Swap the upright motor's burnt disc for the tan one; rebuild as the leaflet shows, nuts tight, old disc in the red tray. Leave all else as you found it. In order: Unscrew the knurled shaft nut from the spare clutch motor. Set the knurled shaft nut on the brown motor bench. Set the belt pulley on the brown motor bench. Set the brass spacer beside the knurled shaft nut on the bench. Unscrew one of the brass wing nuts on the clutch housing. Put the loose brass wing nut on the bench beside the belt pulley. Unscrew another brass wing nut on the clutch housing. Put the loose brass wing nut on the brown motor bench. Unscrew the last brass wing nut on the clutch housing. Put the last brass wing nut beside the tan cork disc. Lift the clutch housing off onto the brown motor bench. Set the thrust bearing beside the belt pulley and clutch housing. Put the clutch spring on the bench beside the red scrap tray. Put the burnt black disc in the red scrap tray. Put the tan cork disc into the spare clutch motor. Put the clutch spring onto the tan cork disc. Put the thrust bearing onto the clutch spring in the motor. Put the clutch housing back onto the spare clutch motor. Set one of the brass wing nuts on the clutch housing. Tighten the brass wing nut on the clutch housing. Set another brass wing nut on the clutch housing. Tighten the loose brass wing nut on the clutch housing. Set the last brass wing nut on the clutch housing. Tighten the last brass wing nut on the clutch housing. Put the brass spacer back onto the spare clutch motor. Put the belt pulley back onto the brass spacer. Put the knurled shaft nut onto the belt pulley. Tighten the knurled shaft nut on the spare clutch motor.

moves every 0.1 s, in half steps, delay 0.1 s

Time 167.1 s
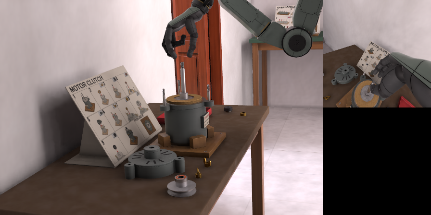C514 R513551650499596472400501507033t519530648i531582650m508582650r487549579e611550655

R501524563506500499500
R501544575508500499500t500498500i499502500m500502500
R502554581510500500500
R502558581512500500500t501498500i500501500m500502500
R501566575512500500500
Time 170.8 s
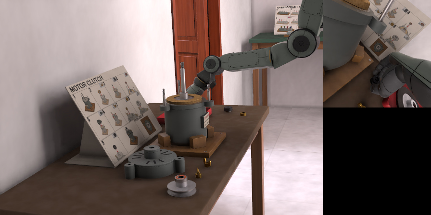C514 R514630692500600500400500507026t519533648i530578650m508577650r487548579e620552659

Rt500504500i500495500m500495500
Rt500499500i500495500m500495500
Rt500503499i500498499m500499499
Rt501511497i499496498m500497498r500500498
Rt502519495i499494498m500494497r500500496
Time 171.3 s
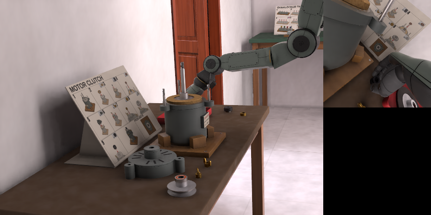C514 R514630692500600500400500507021t519533649i531573650m508572650r487548579e620552659

Rt502519495i499492498m499492497
Ri499490497m499491496r500500496
Rt501517495i498490497r500500497
Rr500500497
Rr500501497
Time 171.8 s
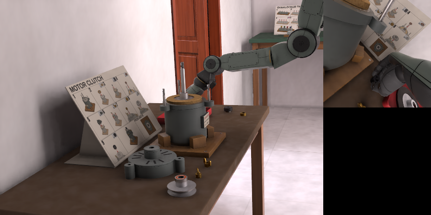C514 R514630692500600500400500507017t520537648i531572650m507573649r487549574e620552659

R500498500
R500480500r500501497
R500458498
R501434494r500501497
R501416490
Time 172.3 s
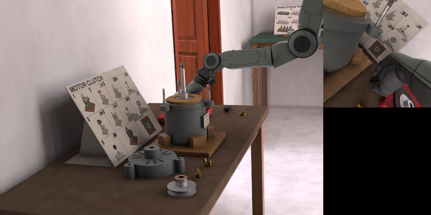C514 R514623692500600500400500508017t520537648i531573650m507573649r487550569e622552658

R500406488
R498402484
R499400482
R499400482
R499400480
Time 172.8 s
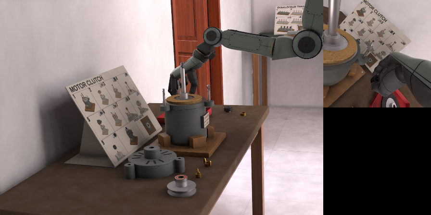C514 R514599688499600501400499508017t520537648i531573650m507573649r487551567e623552656

R498402475
R497404467
R498408457
R498416443
R496422433
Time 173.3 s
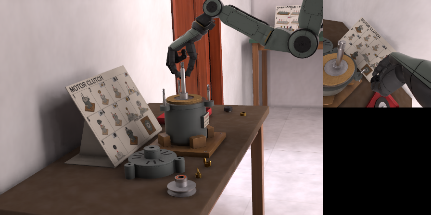C514 R514570679499600500400499508017t520537648i531573650m507573649r487551567e618551656

R497430427
R498438419
R496444417
R496450419
R496464431
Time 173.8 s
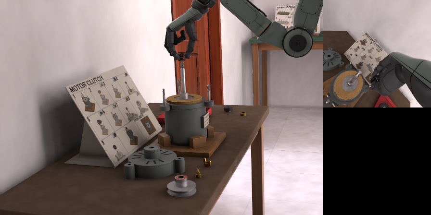C514 R513554660499600501400499508017t520537648i531573650m507573649r487551567e611550653

R498482445t500517495m500491497r500501500
R499506467
R500522486
R501518496
hold
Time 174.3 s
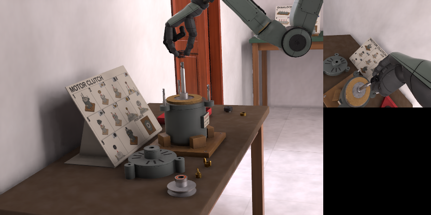C514 R513552647500600500400500508017t519537648i531572650m507573650r487552567e610549649

R500502502
hold
hold
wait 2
R502502498
R502506498
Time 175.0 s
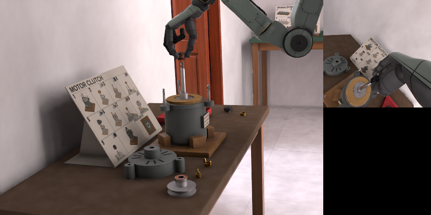C514 R513553647500600500400500508017t519537648i531572650m507573650r487552567e610549649

R502514498
R500522500
R500522500
R500522500
R500530500
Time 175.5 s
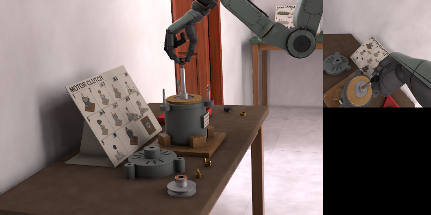C514 R513557647500600500400500508017t519537648i531572650m507573650r487552567e614550649

R500540500
R500552500
R502562500
R500566500
R500564500
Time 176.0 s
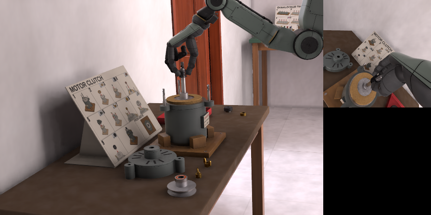C514 R513571647500600500400500507017t519537648i531572650m507573650r487552567e621552649

R500550500
R502536500t500513497i499493498m500493497
R500518500t500504499i500498499m500498499
Rt500499500i500501500m500501500
hold
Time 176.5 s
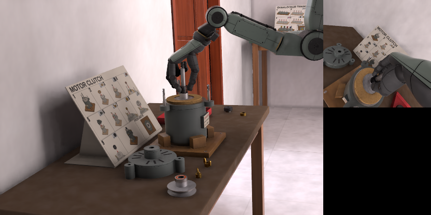C514 R513582647500600500400500508018t519536648i531572650m507573650r487552567e625553649

Ri500501500m500501500
Rt500500499i500501500m500501500
Rt500498500i500503500m500503500
Rt500493500i499509500m500509500r500499503
Rr500499506
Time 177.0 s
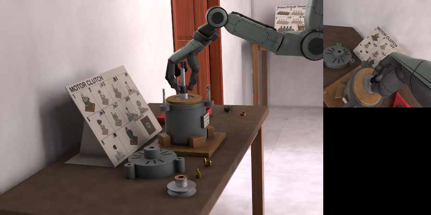C514 R513582647500600500400500508027t519532648i531578650m507578650r487551568e625553649

Rt500497501i500505500m501504500r500499506
Rt500501501i500501500r500499507
Rr500499506
Rr500499505
hold
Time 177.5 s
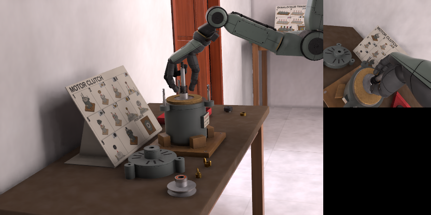C514 R513582647500600500400500508034t519530649i530583650m508583650r487549578e625553649

Rr500499501
R500496500
R500478500
R500456500
R500430500
R500412500
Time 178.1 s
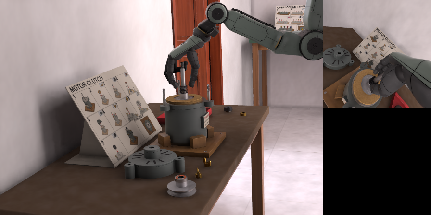C514 R513577647500600500400500508034t519530649i530583650m508583650r487548580e623553649

R500404500
R500406498
R498428490
R498454475t500499500
R497492455
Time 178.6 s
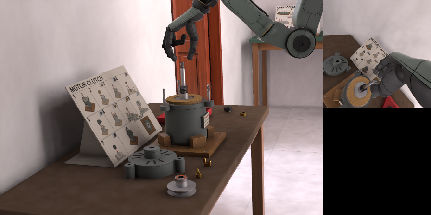C514 R513552645499600500400499508034t519530649i530583650m508583650r487548580e610549648

R493524436m500501500
R494546420i500501500
R495552412
R493554410t501499500i500501500m500501500
R493552410
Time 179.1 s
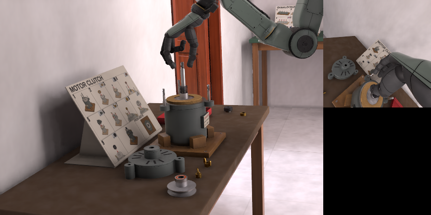C514 R511559627500600500400500508035t519529649i530583650m508583650r487548580e612550643

R493554412t500498500i500501500m500502500
R493554412t500500499m500501500
R493552410t500499500i500502500m500501500
R493552410t500499500i500501500
R493552410t500498500i500502500m500501500
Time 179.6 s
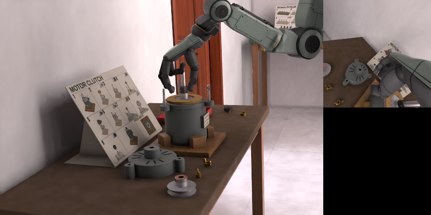C514 R509574602500600501400500508038t520528649i531585650m508585650r487548580e613549636

R491554410i500501500
R491552412t500498500i500501500m500502500
R493552412t500499500m500501500
R493552410t500498500i500501500m500502500
R491552410t500499500m500501500
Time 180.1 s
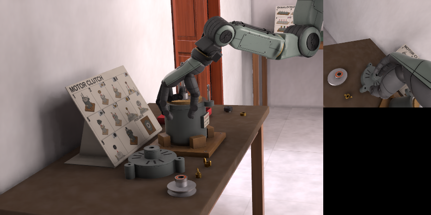C514 R507589578500600501400500508042t519525649i531587650m508587650r487548580e608546627

R491552412t500498500i500502500m500501500
R493552414t500499500
R495552424t500499500m500501500
R495552437
R496546461
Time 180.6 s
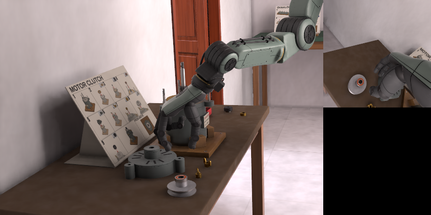C514 R505604554500600501400500507046t519524649i531589650m508588650r487548580e600538612

R496538483
R498524498
R500508502498500500500
hold
hold
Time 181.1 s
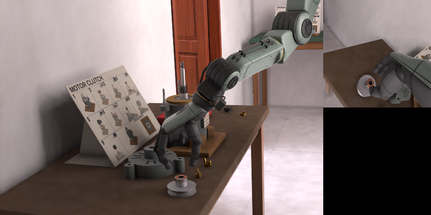C514 R505613548500600500400500507046t519524649i531589650m508589650r487548580e596534607

hold
R500514500
R500528500
R500538500
R500540500
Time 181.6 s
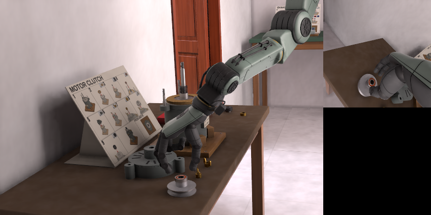C514 R505617548500600500400500507046t519524649i531589650m508589650r487548580e595533606

R500536502
R500524500
R502514500
hold
hold
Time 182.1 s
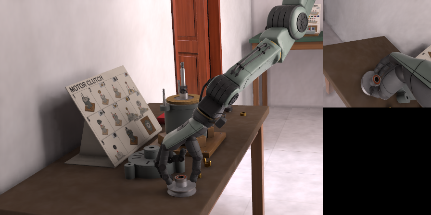C514 R505625548500600500400500507046t519524649i531589650m508589650r487548580e592529603

Rt500503500i500498500m500498500
Rt500506500i500495500m500494500
Ri500495500
Rt500505500i500495500m500494500
Rt500504500i500495500m500494500
Rt500504500i500495500m500494500
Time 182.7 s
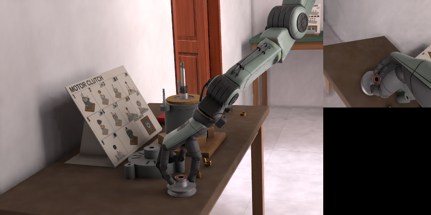C514 R505624548500600500400500507034t519530649i531583650m508583650r487548580e592529603

Rt500505500i500494500m500494500
Rt500499500i500494500m500500499
Rt500503500i500499500m500497499
Rt501511498i499497499m499494498r500500498
Rt502517496i499495498m499492498r500500496
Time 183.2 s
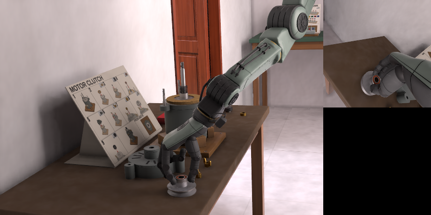C514 R505624548500600500400500507029t519530649i531577651m509579650r487548580e592529603

Ri499494498
Rt501516496i499493498m500491497r500500496
Ri499492498r500500497
Rr500500497
Rr500501497
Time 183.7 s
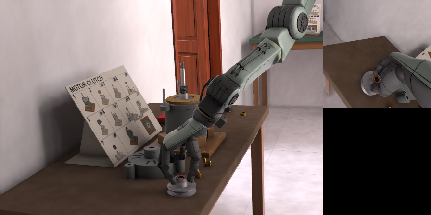C514 R505624548500600500400500507026t520533649i531578650m508578650r487548574e592529603

hold
R500496500r500501497
R500478502
R499460506r500501497
R501452518
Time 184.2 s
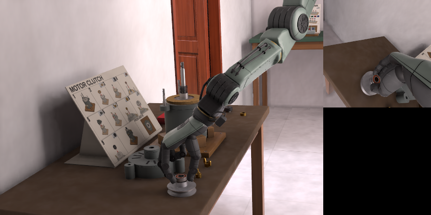C514 R505622548500600500400500507026t520533649i531577650m508578650r487550570e593531604

R503452533t500517496i499492498r500502499
R504454541t500519494i499491497m500490496
R504452553t501521494i499490497m500489496
R506452568
R506448578
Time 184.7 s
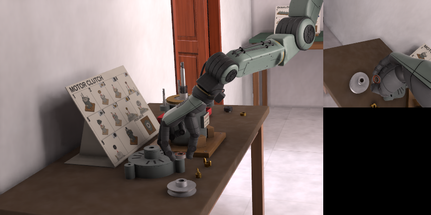C514 R505609558500600500400500507025t519533649i531577650m509578650r487552568e601540615

R506444584
R507444588
R507444588
R505444586
R505444586
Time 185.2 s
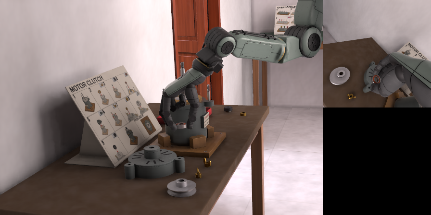C514 R507594581500600499400500507025t519533649i531577650m509578650r487552568e610548629

R505444586
R505442586
R507442588
R505442588
R505444586
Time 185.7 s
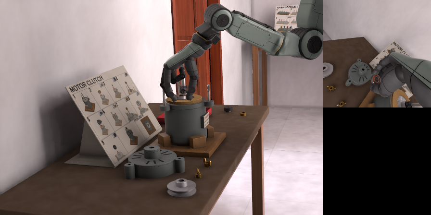C514 R509577604500600499400500507025t519533649i531577650m509578650r487552568e615550638

R505444586
R505442586t503521494
R505442588
R503442585
R504444583
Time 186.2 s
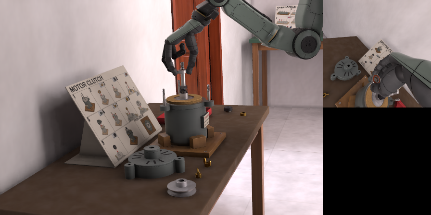C514 R512562628500600499400500507025t519533649i531577650m509578650r487552568e614550644

R505456574
R503472559
R502496541
R501520520m499489496r500500499
R499522506t502519495i498492498m499490497
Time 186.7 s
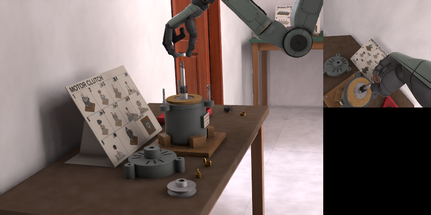C514 R513552646500600499400500507025t520533649i532577650m509578650r487552568e610549649

Rt502515496i498493498m499492497
R500500500t502516496
R500500500
hold
Rt501516496
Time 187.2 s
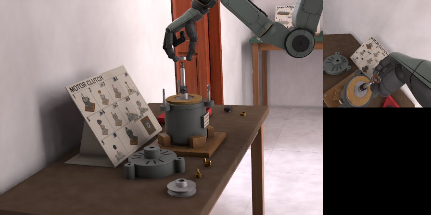C514 R513555647500600500400500507026t520533649i531577650m508577650r487552567e612550649

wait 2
R500502500
R502506500
R502514500
R502522500
R500524500
R500524500
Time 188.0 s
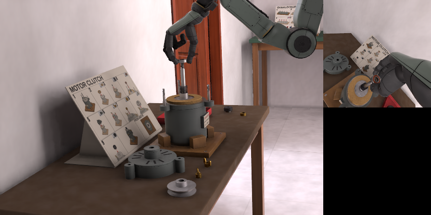C514 R513558647500600500400500507026t520533649i531577650m508577650r487552567e614550649

R500532500
R500542500
R500556500
R500562500
R502556500
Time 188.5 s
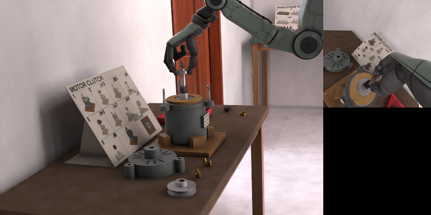C514 R513569647501600500400501507026t520532649i531577650m508577650r487552567e619552649

R500540500t500513497i499494498m500494498
R500520500t500504499i500498499m500498499
Rt500499500i500501500m500501500
hold
Ri500501500m500501500
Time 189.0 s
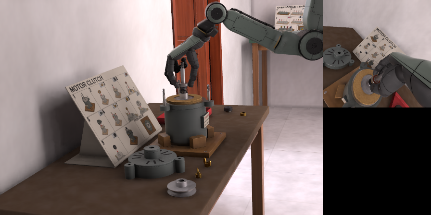C514 R513578647500600500400500507028t520531649i531578650m508578650r487552567e623553649

Rt500499500i500501500m500501500
Rt500497500i500503500m500503500
Rt500494500i500506500m500508500r500499504
Ri500506500r500497507
Rt500498500m500504500r500497508
Rr500499507
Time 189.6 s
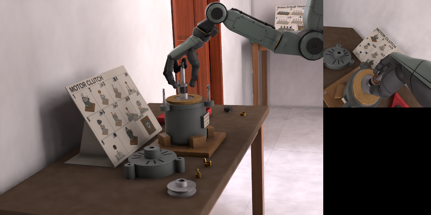C514 R513578647500600500400500507041t520526649i531584650m508586651r487550571e623553649

Rr500500505
Rm500499499r500500503
Rr500500502
hold
Rr500500501
hold
R500498500
R500480500
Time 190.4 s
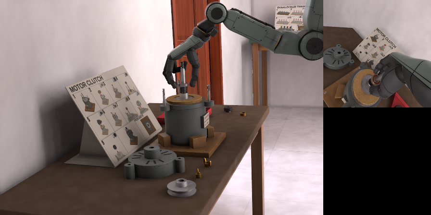C514 R513578647500600500400500507042t520525649i531586650m508586650r487549580e623553649

R500456500
R500432500
R500414500
R500410500
R498418498i500501500m500501500
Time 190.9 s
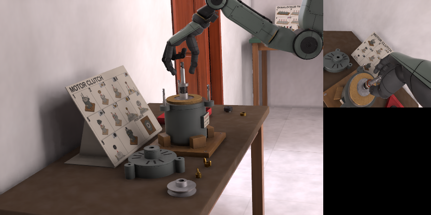C514 R513564647500600500400500508042t520525649i531586650m508586650r487549580e617551649

R494444489
R487476476t500499500i500501500m500501500
R480516461i500501500m500501500
R472544447
R467560438t500498500i500502500m500502500
